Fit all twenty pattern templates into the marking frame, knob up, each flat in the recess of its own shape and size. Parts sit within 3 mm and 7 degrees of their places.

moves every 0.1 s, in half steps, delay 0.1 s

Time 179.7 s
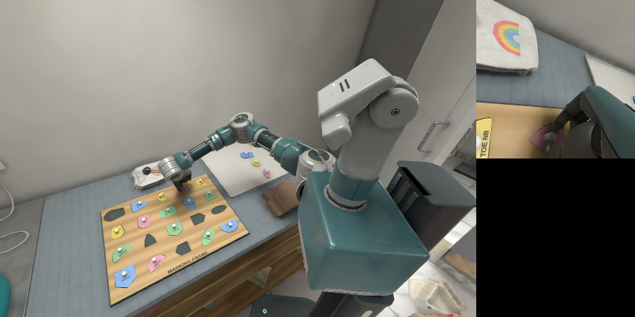C537 R437675427500600499501501600002t515534624i516558626m507544564r490542557l478541552e509601434

hold
Rt501505499i501494499
Rt500502500i500498500
Rt500499500i500500499
Rt500499500i500501499
Rt500498500i500502500
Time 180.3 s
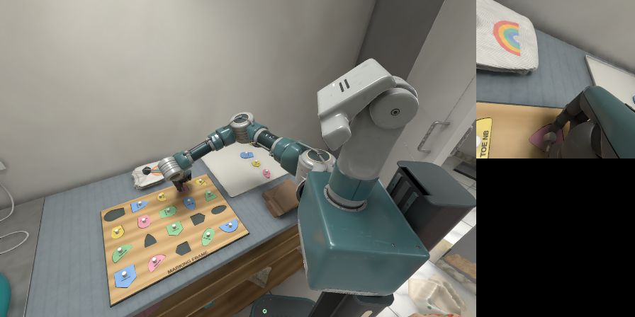C537 R437675427500600499501501600003t515533625i516559626m507544564r490542557l478541552e509601434

Rt501497500i500502500
Rt500496500i499504500
Rt500498500i499504500m500500502r500500501l500500501
Rm500501504r500500502
Ri500501500m500500504r500498506l501498505
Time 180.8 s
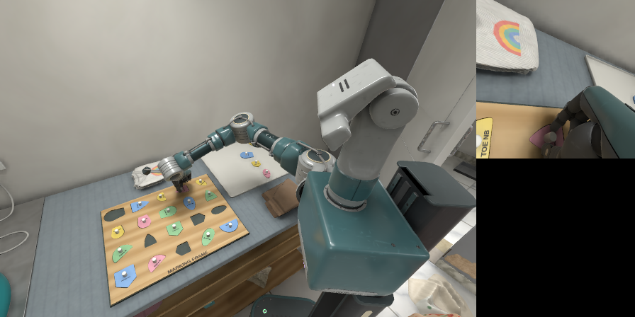C537 R437675427500600499500501600009t515529625i515564626m507544565r490542558l478541552e509601434

R502494498t500499500i500501500m500497505l501498505
R502474498t500495500i500504500m500498505r500500504l500500503
R506452503500498500500r500500502l500500502
R527448532502492500500r500500502l500500502
R552458563502488500500m499501502r500500502
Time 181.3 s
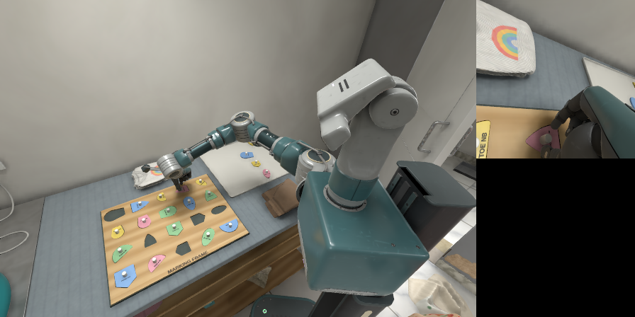C537 R438669428500600499499501600015t515525625i515568626m507542572r490541564l478539558e513598437

R570474586502486500500
R575484591500486500500r500500501
R575488591500484500500
R575488591502484500500
R577488591502486500500m500500501
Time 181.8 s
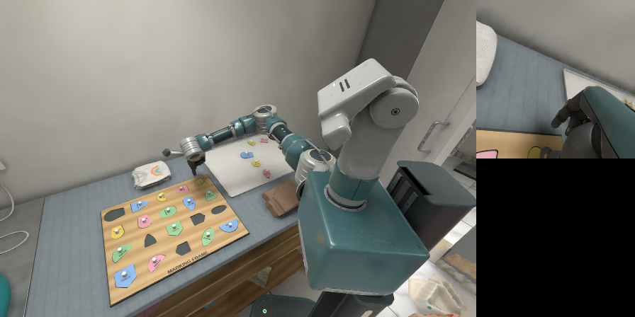C537 R455664450500600499486501599016t515525625i515569626m506543574r490540566l478539559e540597448

R577490591500486500500
R577490591500486500500
R577490591500486500500
R577490591500486500500
R575494591500486500500
